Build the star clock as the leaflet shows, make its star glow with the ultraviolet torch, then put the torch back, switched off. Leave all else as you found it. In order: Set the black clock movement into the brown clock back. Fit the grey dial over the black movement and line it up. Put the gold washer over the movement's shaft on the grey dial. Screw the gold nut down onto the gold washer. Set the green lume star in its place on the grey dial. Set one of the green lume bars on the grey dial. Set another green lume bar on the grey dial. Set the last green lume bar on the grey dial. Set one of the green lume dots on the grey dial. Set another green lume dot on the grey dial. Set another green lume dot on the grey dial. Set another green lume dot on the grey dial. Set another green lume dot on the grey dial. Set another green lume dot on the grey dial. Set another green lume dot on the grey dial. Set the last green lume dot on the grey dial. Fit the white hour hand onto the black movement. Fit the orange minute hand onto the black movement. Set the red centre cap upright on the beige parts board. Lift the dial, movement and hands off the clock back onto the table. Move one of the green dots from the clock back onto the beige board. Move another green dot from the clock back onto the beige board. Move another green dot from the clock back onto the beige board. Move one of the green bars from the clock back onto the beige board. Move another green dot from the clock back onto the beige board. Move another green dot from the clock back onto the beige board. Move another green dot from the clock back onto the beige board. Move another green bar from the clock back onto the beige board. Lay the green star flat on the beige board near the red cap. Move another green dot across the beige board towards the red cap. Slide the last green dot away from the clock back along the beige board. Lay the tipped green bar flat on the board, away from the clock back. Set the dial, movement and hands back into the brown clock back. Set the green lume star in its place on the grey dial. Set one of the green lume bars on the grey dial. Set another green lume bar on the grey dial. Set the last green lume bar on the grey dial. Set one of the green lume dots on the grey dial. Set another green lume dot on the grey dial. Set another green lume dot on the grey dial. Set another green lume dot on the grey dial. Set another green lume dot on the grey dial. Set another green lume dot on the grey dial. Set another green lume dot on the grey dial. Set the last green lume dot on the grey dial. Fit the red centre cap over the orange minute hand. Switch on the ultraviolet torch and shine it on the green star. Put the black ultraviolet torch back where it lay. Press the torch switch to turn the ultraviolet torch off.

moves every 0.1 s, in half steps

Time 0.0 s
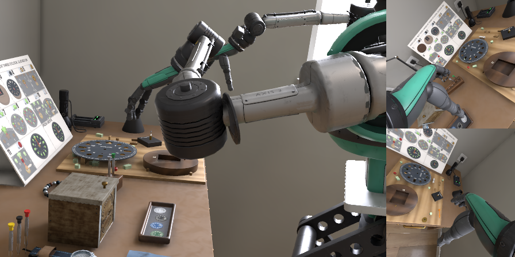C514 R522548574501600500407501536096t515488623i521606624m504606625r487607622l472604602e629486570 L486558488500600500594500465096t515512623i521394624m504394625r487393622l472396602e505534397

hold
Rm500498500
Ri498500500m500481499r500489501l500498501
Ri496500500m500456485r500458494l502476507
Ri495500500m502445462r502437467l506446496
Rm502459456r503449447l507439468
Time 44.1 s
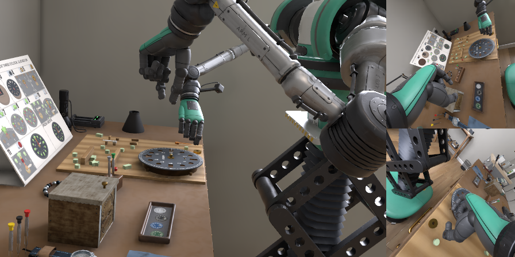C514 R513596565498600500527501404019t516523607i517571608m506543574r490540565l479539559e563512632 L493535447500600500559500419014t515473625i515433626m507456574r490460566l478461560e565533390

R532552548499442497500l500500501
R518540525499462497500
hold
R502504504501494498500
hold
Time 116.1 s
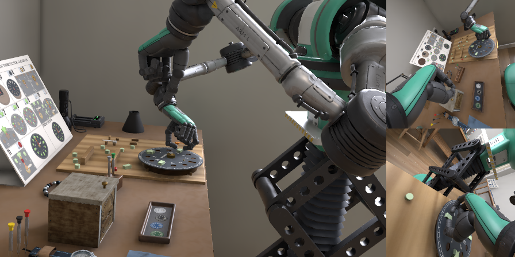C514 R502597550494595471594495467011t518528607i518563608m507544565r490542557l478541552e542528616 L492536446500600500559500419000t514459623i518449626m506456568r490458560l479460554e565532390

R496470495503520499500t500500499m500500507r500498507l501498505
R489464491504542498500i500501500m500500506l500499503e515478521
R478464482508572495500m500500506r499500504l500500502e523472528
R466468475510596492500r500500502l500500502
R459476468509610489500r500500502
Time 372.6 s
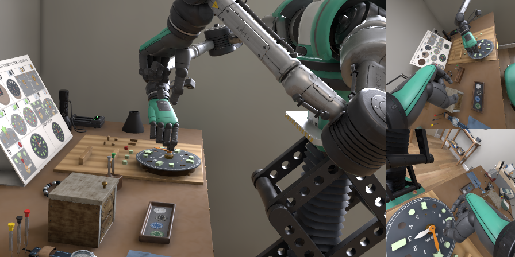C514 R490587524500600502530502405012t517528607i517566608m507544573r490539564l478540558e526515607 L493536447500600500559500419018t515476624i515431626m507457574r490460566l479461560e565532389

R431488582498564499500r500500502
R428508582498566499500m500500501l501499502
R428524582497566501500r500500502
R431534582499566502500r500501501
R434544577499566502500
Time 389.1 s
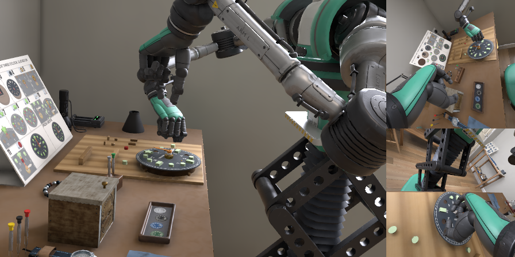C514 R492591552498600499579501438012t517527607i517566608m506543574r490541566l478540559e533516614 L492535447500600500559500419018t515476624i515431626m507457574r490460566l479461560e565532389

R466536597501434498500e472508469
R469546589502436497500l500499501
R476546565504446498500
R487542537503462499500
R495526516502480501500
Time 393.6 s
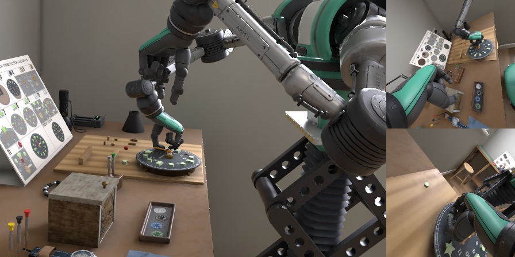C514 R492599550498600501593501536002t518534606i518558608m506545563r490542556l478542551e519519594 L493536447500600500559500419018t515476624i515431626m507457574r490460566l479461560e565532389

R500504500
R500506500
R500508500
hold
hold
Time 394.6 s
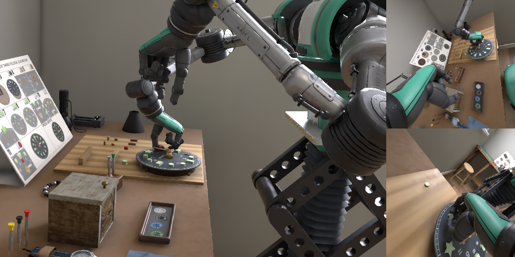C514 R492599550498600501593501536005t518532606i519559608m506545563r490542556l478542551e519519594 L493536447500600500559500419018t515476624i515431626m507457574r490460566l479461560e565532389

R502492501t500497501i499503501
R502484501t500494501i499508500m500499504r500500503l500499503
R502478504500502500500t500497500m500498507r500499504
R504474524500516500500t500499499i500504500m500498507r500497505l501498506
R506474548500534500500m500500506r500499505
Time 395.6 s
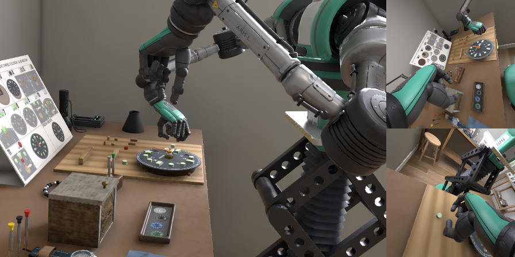C514 R495599576500600501592501462012t517528606i518566608m506543574r490541565l478539559e535516615 L493536447500600500559500419018t515476624i515431626m507457574r490460566l479461560e565532389

R505530541498548499500
R503518518500524500500
R501506506500508500500
R500500500
hold
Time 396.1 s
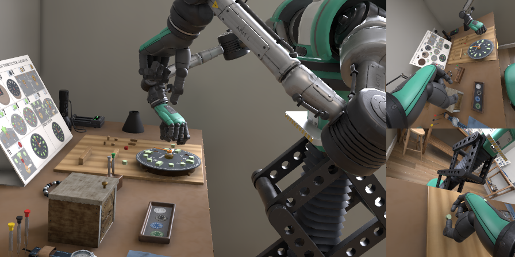C514 R496602580500600500585500448012t517528606i518566608m506543574r490541566l478539559e539517619 L493536447500600500559500419018t515476624i515431626m507457574r490460566l479461560e565532389

R500500500t500503500i500497500
R500508500t500505500i500495500
R500516500i500495500
R501514498i501495500
R500508500i501494500
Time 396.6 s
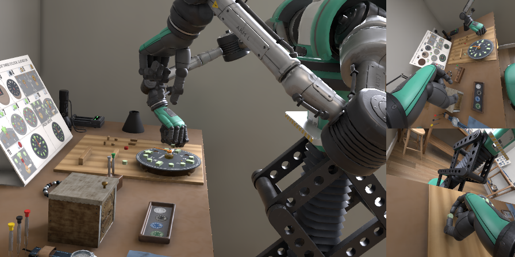C514 R496605579500600500585500448004t518533606i518560608m506543574r490541566l478539559e539519618 L492536447500600500559500419018t515476624i515431626m507457574r490460566l479461560e565532389

Rt500501500i501494500
R500502500t500499500i500499499
Rt500502499i500497498m500500499r500500499
R500500500t501506497i501495496m500500497r500500497l500500497
R500496500t501508496i501492496l501500497
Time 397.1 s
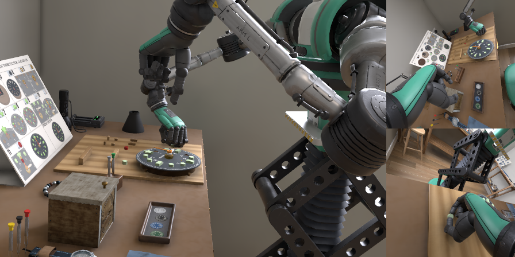C514 R496605580500600500585500448002t518534606i518558608m506543572r490541564l478539558e539519618 L493536447500600500559500419018t515476624i515431626m507457574r490460566l479461560e565532389

R502488497500504500500m500500497r500500497
R509468475500520500500t501509496i502490495m500500497r500500497l501501498
R515452448500542500500m500500497l500500498e526474526
R525454417500574500500m500500497r499500497l500500498e542472535
R534466396498598499500m500500497l500500498e554478538
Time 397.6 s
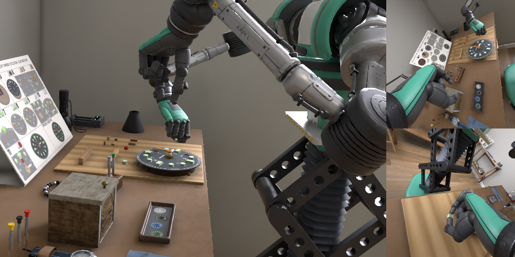C514 R499596567500600501559501420002t518534606i519558608m506543568r490540560l479540554e544514623 L492536447500600500559500419018t515476624i515431626m507457574r490460566l479461560e565532389

R535480390498604499500m500500497r500501497l500501498
R532492395497602501500
R526506415497586501500m500500497r500501498l500501498
R521518440497568501500
R512518465497542501500
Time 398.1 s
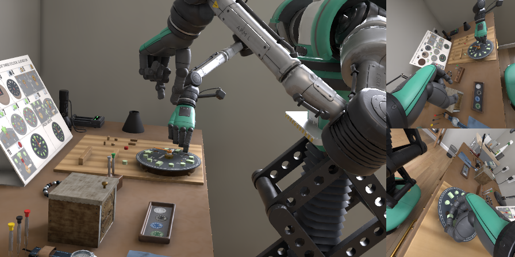C514 R506597545501600501488501401002t518534606i519558608m506544564r490541557l478541552e553513628 L493536447500600500559500419018t515476624i515431626m507457574r490460566l479461560e565532389

Rm500501499r500501499l500501499
hold
hold
R501504498
R500506496499500497500
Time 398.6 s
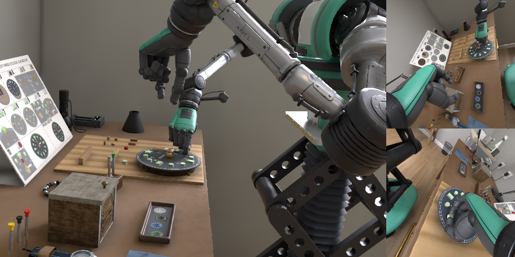C514 R506598544500600500485500401002t518534606i519558608m506544563r490542556l478542551e553514628 L493536447500600500559500419018t515476624i515431626m507457574r490460566l479461560e565532389

hold
R500504500
R500504500
R500504500
R500506500
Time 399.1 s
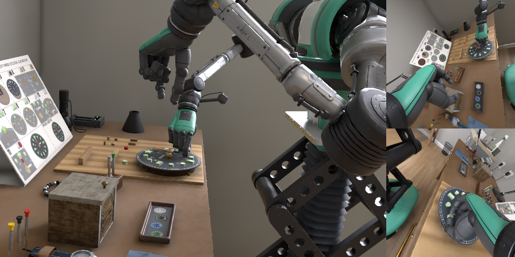C514 R506599544502600500485500401002t518534606i519558608m506544563r490542556l478542551e552514627 L493536447500600500559500419018t515476624i515431626m507457574r490460566l479461560e565532389

R500506500
hold
hold
Rt500504498i501495497
Rt500500499i500499500
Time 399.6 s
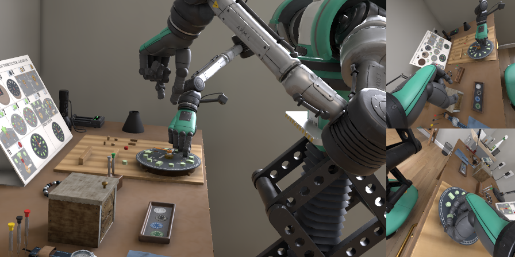C514 R506599544501600500485500401002t518534606i519558608m506544563r490542556l478542551e552514627 L493536447500600500559500419018t515476624i515431626m507457574r490460566l479461560e565532389

R502502501t500499500i500501500
R502500501t500498500i500502500
R500498500t500497500i500503500
R500492500t500497500i500503500
R500484500t500495500i499507500m500499504r500500503l501498502
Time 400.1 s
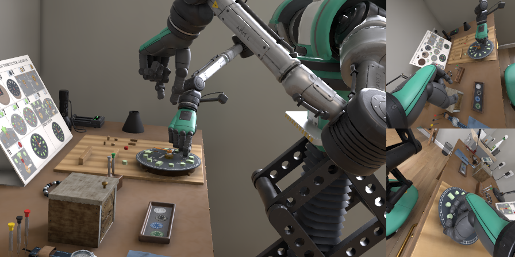C514 R506599544502600500485500401008t518530606i519561608m506544563r490542556l478542551e553514628 L493536447500600500559500419018t515476624i515431626m507457574r490460566l479461560e565532389

R497476501t500497500m500499506r500499504l500499503
R483454494501492503500t499499500i499504500m500500506r500497504l501498506
R463438487501484506500m500500506r500499505l500499504e476484492
R426448475501474510500m500500505e444496473
R396474466500466512500m500500504r500500504l500500502e417514448
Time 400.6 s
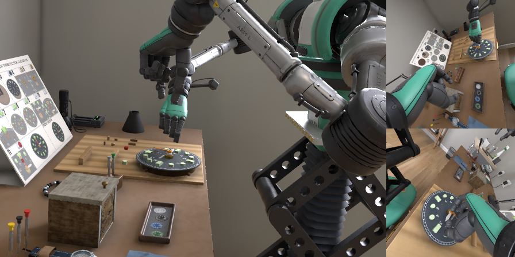C514 R495587541496600500498500400012t517528606i518566608m506543572r490541563l478540557e548512626 L493535447500600500559500419018t515476624i515431626m507457574r490460566l479461560e565532389

R381504460500460512500e407528431
R380524459499460513500r500500502e407538414
R388546461497460512500m500500501l500500501e420546406
R399556466496462514500e430544400
R428556476497470512500
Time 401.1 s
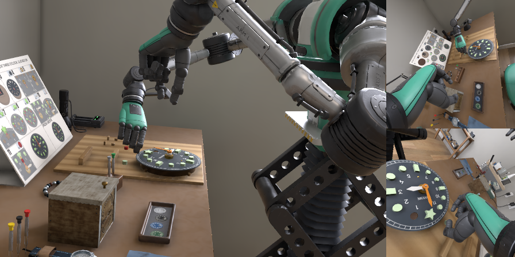C514 R466597530487599495533499406012t517528606i518566608m506544574r490540566l478540559e526522603 L492536447500600500559500419018t515476624i515431626m507457574r490460566l479461560e565532389

R458548488498478511500l501500501
R483530497499488506500
hold
Rl500499500
hold
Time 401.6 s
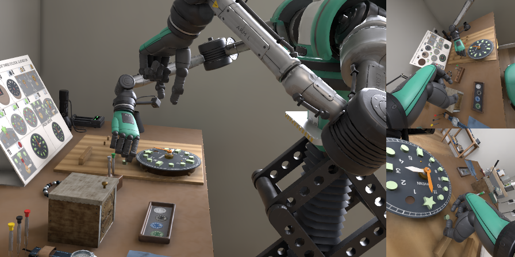C514 R463602529484598493541500409012t517528606i518566608m506544574r490540566l479539559e522526595 L493536447500600500559500419018t515476624i515431626m507457574r490460566l479461560e565532389

hold
R502504504
R503506507
R501510506
R501512503
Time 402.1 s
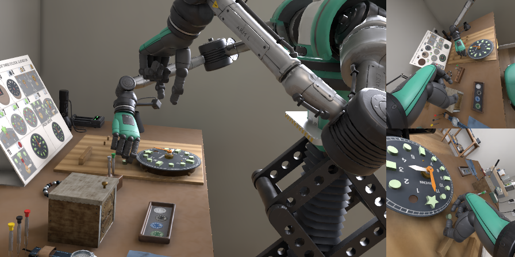C514 R463604530484598493540500408012t517528606i518566608m506544574r490540566l479539559e523526596 L493536447500600500559500419018t515476624i515431626m507457574r490460566l479461560e565532389

R500510500
R500506500
hold
hold
hold
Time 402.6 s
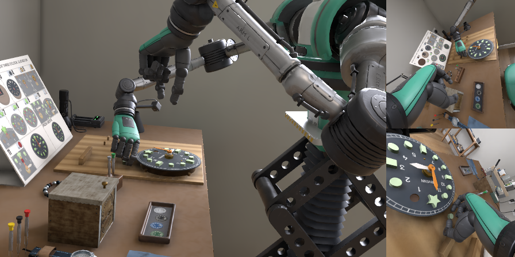C514 R463605530484598493540500409012t517528606i518566608m506544574r490540566l479539559e523527595 L493536447500600500559500419018t515476624i515431626m507457574r490460566l479461560e565532389

R500500500t500505500i500495500
hold
Ri500495500
Ri500495500
Ri500495500
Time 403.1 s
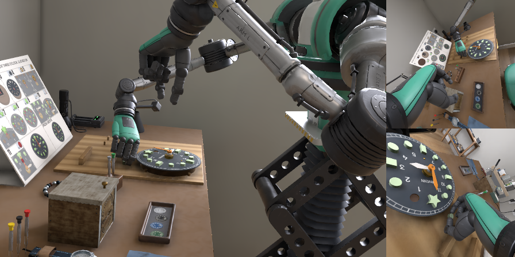C514 R463605530484598493540500409004t517533606i518560608m506544574r490540566l479539559e523527595 L493536447500600500559500419018t515476624i515431626m507457574r490460566l479461560e565532389

Rt500501500i500495500
R500496500t500499500i500499499
R502488501500498500500t501502499i501497498m500500499
R509458508500482500500t501505497i501495496m500500497r500500497l501501498
R522432518500462500500t501508496i501493496
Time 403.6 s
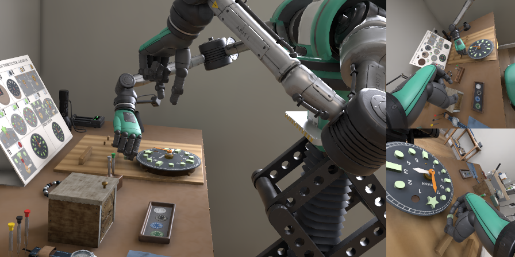C514 R464599531485598491548500412002t518533606i518558608m507544572r490540564l479539558e523526596 L492536447500600500559500419018t515476624i515431626m507457574r490460566l479461560e565532389

R545424537500438500500m500500497l501500497e497460524
R568436554502418501500i502492495m500500497r500500497l500500498
R582476565500406500500t501509496i502490495m500500497l500500498
R579518566501406498500m500500497r500500497l500500498
R554544545502424497500m500500497r500500497l500501498
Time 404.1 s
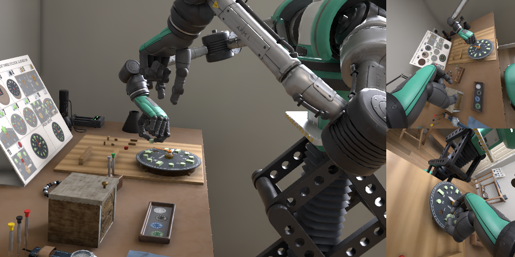C514 R482593545493598483594501467002t518534606i519558608m507544568r491540560l479539555e524520602 L493536447500600500559500419018t515476624i515431626m507457574r490460566l479461560e565532389

R527546521502446497500e486510473
R509530505501470498500m500500497r499501497l500501498
R502510501t500507496i501492495m500500497l500501498
Rt500504498i501494497l500501498
R502500501i501495498m500501498r500501499
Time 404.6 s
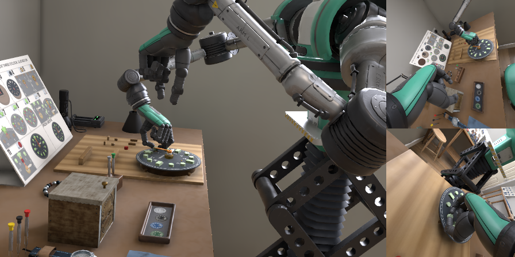C514 R484598547497598482599500484002t518534606i518558608m507544564r490541557l478541552e523521599 L493536447500600500559500419018t515476624i515431626m507457574r490460566l479461560e565532389

Rm500501499r500502499
hold
R501500498497500501500r500501500
R504502498493500503500
R503502499493500503500
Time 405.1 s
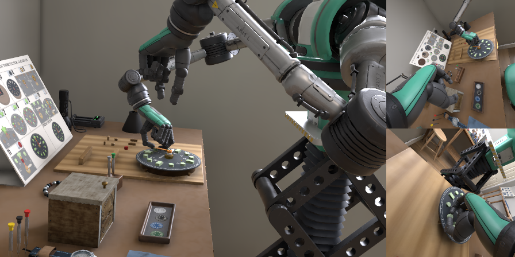C514 R484598546496598480599501484002t518534606i518558609m507545563r490543556l478541551e523521600 L492536447500600500559500419018t515476624i515431626m507457574r490460566l479461560e565532389

R502502501496500502500
R500504500
R501506498
R501506498
R500504500
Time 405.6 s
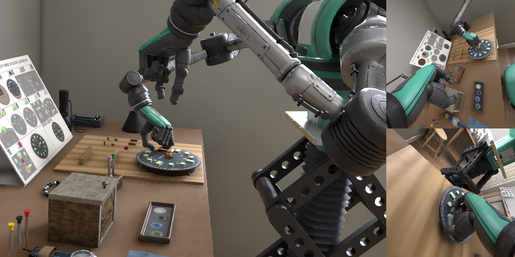C514 R484599546495598479599501484002t518534606i518558608m507545563r490543556l478541551e524522600 L493536447500600500559500419018t515476624i515431626m507457574r490460566l479461560e565532389

R500504500i501495497
Rt500505498i501494497
Rt500506497i502493496
R502504501t500507496i502492496
Rt500508496i501491496
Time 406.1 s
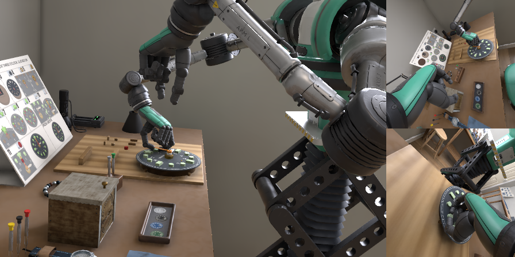C514 R484599546495598479599501484002t518534606i519558608m507545563r490543556l478541551e524522600 L493536447500600500559500419018t515476624i515431626m507457574r490460566l479461560e565532389

R501504503t500504498i500495498
Rt501500500i499500500
R500502500t500499500i500501500
Rt500498500i500502500
R500498500t500497500i500503500
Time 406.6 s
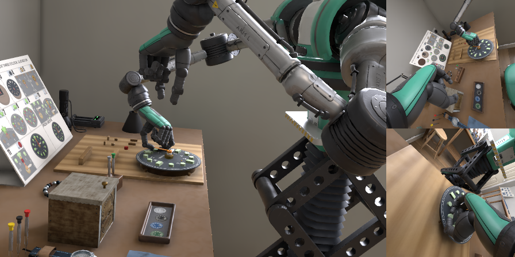C514 R484599546495598479599501484004t518532606i518559608m507545563r490543556l478541551e524522600 L493536447500600500559500419018t515476624i515431626m507457574r490460566l479461560e565532389

R502496501t500497500i500504500
R502488501t499495500i499507500m500499504r500499502l500499501
R500482500t499498500m500498507r500497504l501497503
R496476502500510500500i499503500m500498507r500498506l501498505
R489474507503528499500m500500506r500499504
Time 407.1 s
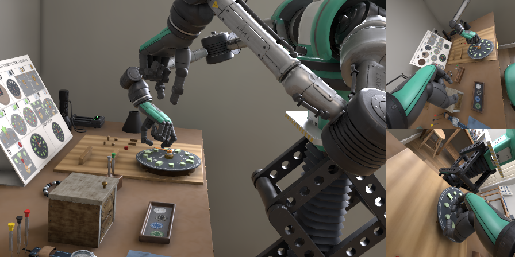C514 R483595547494598480598501479011t517528606i517566608m507543570r490540561l479539555e524521601 L493536447500600500559500419018t515476624i515431626m507457574r490460566l479461560e565532389

R476476516504552498500m500501504r500500503l500500503
R466486524508576495500m500501503r500500502e521488534
R459496529507594493500r500500502l500500502e528490538
R455504531507600493500r500500502e532494539
R455508531504600493500r500500502l500500502e535500535
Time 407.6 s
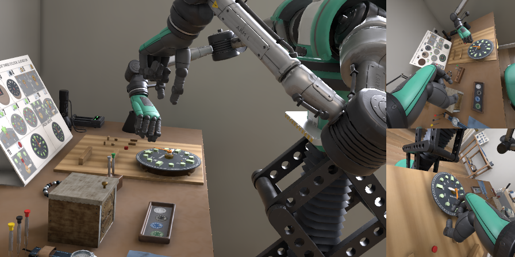C514 R473594554489599494558501418011t517528606i517566608m507544574r490540565l479539558e530519610 L492536447500600500559500419018t515476624i515431626m507457574r490460566l479461560e565532389

R458512530503600492500r500500502e535498535
R458514530501600491500m500500501e532496532
R458518530499600490500e530496528
R458522530498600492500e527494524
R461526530496600491500e521492520
